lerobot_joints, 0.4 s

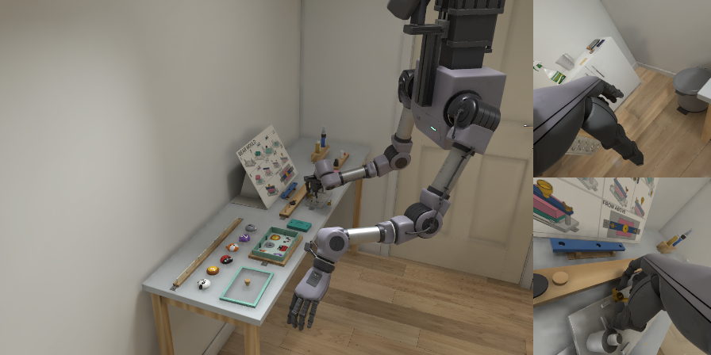R joints -4 11 80 -30 -75 94, 376 -465 19, 1 -5 -100, 9 -99 5, 16, tips 16 24 108, 23 68 109, 5 43 74, -11 40 66, -27 38 60. L joints 22 10 69 -15 -62 44, 590 425 117, 2 0 -100, -74 -67 -1, 96, tips 15 12 123, 26 -105 124, 5 -106 125, -16 -106 122, -40 -102 103. Torso joints 648. Base. Camera 812 1446 1048, -10 -90 -43, -99 12 -2
{"right_j1.pos": -3.7, "right_j2.pos": 11.0, "right_j3.pos": 79.7, "right_j4.pos": -29.9, "right_j5.pos": -74.6, "right_j6.pos": 93.9, "right_grip.pos": 17, "right_thumb_x.pos": 15.9, "right_thumb_y.pos": 24.4, "right_thumb_z.pos": 108.0, "right_index_x.pos": 22.8, "right_index_y.pos": 68.2, "right_index_z.pos": 109.4, "right_middle_x.pos": 5.0, "right_middle_y.pos": 43.4, "right_middle_z.pos": 74.4, "right_ring_x.pos": -11.3, "right_ring_y.pos": 40.0, "right_ring_z.pos": 66.5, "right_little_x.pos": -27.0, "right_little_y.pos": 37.5, "right_little_z.pos": 59.7, "left_j1.pos": 22.0, "left_j2.pos": 10.3, "left_j3.pos": 69.0, "left_j4.pos": -15.2, "left_j5.pos": -62.2, "left_j6.pos": 44.5, "left_grip.pos": 100, "left_thumb_x.pos": 15.0, "left_thumb_y.pos": 12.0, "left_thumb_z.pos": 123.1, "left_index_x.pos": 25.9, "left_index_y.pos": -105.4, "left_index_z.pos": 124.4, "left_middle_x.pos": 5.0, "left_middle_y.pos": -106.2, "left_middle_z.pos": 125.3, "left_ring_x.pos": -16.1, "left_ring_y.pos": -106.3, "left_ring_z.pos": 121.7, "left_little_x.pos": -39.7, "left_little_y.pos": -102.0, "left_little_z.pos": 103.2, "t1.pos": 647.6, "forward.pos": 0.0, "left.pos": 0.0, "turn_left.pos": 0.0}

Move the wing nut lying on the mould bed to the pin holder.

{"right_j1.pos": -3.3, "right_j2.pos": 10.8, "right_j3.pos": 77.5, "right_j4.pos": -30.4, "right_j5.pos": -72.9, "right_j6.pos": 94.9, "right_grip.pos": 17, "right_thumb_x.pos": 15.9, "right_thumb_y.pos": 25.8, "right_thumb_z.pos": 107.9, "right_index_x.pos": 23.0, "right_index_y.pos": 66.8, "right_index_z.pos": 109.4, "right_middle_x.pos": 5.0, "right_middle_y.pos": 43.3, "right_middle_z.pos": 74.5, "right_ring_x.pos": -11.3, "right_ring_y.pos": 40.0, "right_ring_z.pos": 66.6, "right_little_x.pos": -27.0, "right_little_y.pos": 37.5, "right_little_z.pos": 59.6, "left_j1.pos": 22.0, "left_j2.pos": 10.3, "left_j3.pos": 69.0, "left_j4.pos": -15.2, "left_j5.pos": -62.2, "left_j6.pos": 44.4, "left_grip.pos": 100, "left_thumb_x.pos": 15.0, "left_thumb_y.pos": 11.9, "left_thumb_z.pos": 123.1, "left_index_x.pos": 25.9, "left_index_y.pos": -105.4, "left_index_z.pos": 124.4, "left_middle_x.pos": 5.0, "left_middle_y.pos": -106.2, "left_middle_z.pos": 125.3, "left_ring_x.pos": -16.1, "left_ring_y.pos": -106.3, "left_ring_z.pos": 121.7, "left_little_x.pos": -39.7, "left_little_y.pos": -102.0, "left_little_z.pos": 103.2, "t1.pos": 647.6, "forward.pos": 0.0, "left.pos": 0.1, "turn_left.pos": 0.0}
